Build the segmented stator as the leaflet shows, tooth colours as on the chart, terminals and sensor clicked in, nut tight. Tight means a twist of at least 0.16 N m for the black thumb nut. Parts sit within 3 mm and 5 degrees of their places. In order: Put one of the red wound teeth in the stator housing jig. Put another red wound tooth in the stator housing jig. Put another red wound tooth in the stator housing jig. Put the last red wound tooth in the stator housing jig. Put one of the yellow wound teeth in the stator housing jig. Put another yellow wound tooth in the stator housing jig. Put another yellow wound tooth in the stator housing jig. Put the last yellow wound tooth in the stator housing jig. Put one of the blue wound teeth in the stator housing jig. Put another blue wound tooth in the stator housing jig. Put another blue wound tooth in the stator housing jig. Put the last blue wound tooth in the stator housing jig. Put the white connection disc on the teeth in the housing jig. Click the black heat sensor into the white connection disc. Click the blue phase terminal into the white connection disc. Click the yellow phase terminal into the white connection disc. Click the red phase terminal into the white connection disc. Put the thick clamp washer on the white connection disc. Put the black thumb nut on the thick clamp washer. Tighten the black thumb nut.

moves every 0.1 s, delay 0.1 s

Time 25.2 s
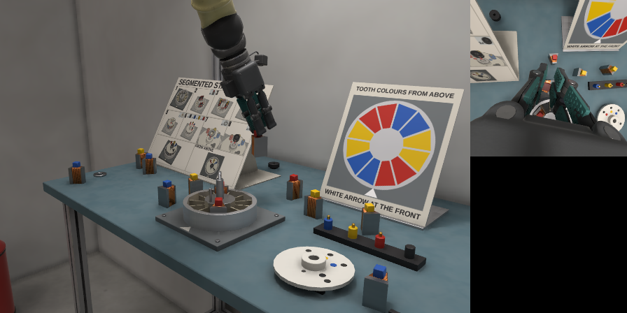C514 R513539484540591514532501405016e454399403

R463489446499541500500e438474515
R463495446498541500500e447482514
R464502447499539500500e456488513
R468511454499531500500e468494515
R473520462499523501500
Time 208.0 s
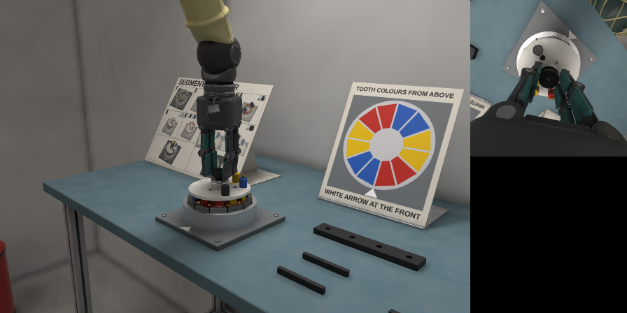C514 R494558461499600500414499550033e452400411

hold
hold
R500500500500500500500
hold
hold
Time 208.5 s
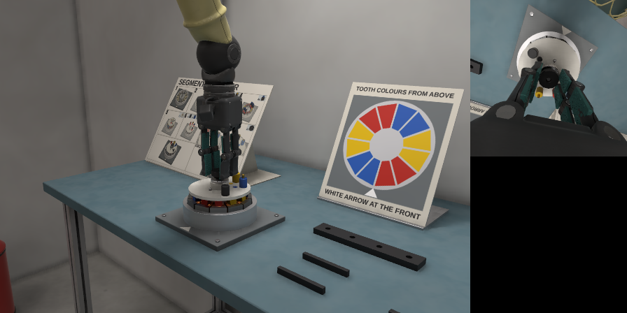C514 R494558461499600500418500557033e451399412

hold
R500500500500500500515
R500500500500500500509
hold
hold
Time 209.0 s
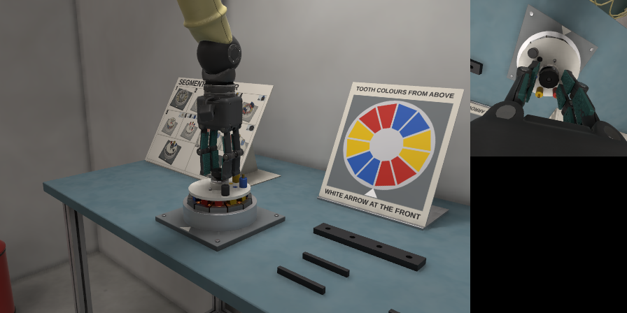C514 R494559461499600500418499558043e451399412

R499500500500498500500
R499500500499480500500
R499500501499458500500
R500500500500447500500e527504471
R500500500501445500500
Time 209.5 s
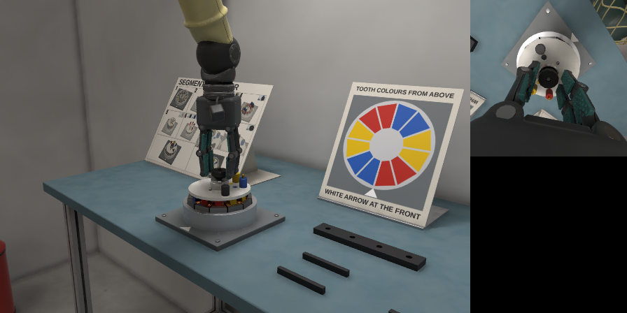C514 R494559461500600499400500509043e458401406

R500499500501445500500e531509466
R499499500500445500500
R500500500500445500500e532514466
R500500500500445500500
R500500500500445500500e532520467
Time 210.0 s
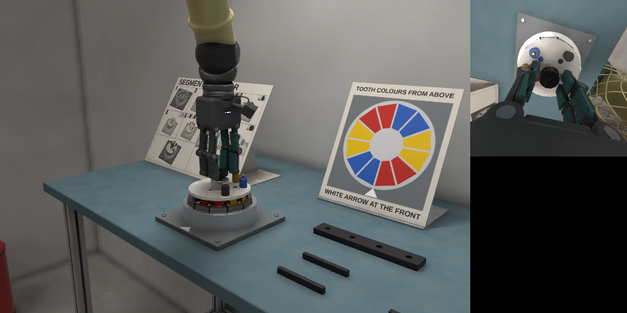C514 R494558461500600500443500418043e474407388

R499500500500445500500
R500500500500445500500e530524469
R500500500500445500500
R500501500500445500500e526526474
R499500501500445500500
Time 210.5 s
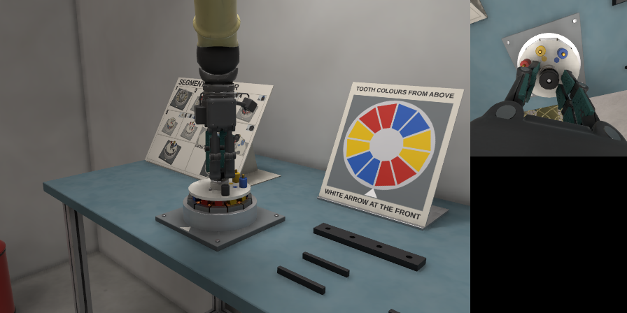C514 R494558461500600500542500409043e490419372

R499500500500445500500e522526478
R499500500500445500500
R500501500500445500500e518525482
R500500501500444500500
R499500500500445500500e514523486
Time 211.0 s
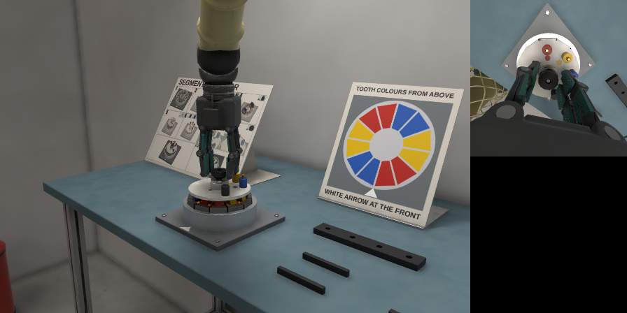C514 R494558461500600500600500491043e500432362

R499500500500446500500
R500500500500447500500e511520489
R499500500500448500500
R499500500500448500500e508517491
R499500501500447500500
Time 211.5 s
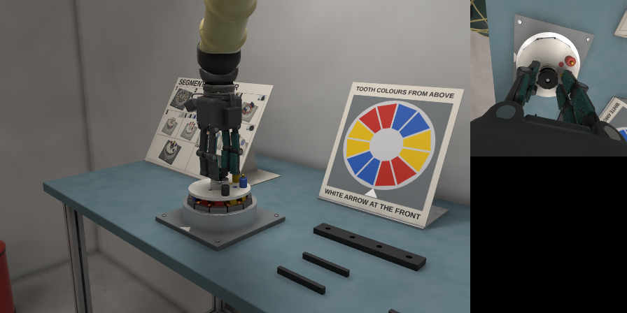C514 R494558461500600500561500579043e506442356

R500500500500447500500e508517492
R500500500500447500500
R500500500500447500500e506514493
R499499500500447500500
R499500500500447500500e505513494
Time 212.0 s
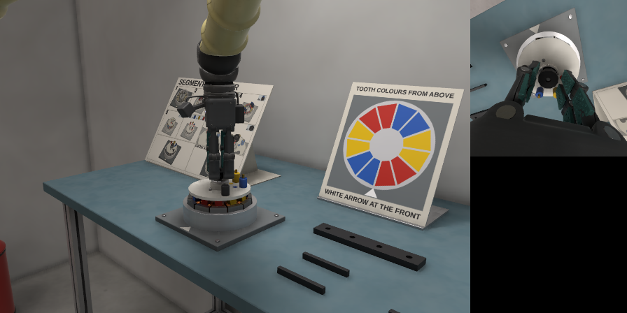C514 R494559461500600499467500594043e509450353

R500500501500447500500
R500501500500454500500e504511496
R499499501500474500500
R499499500
hold
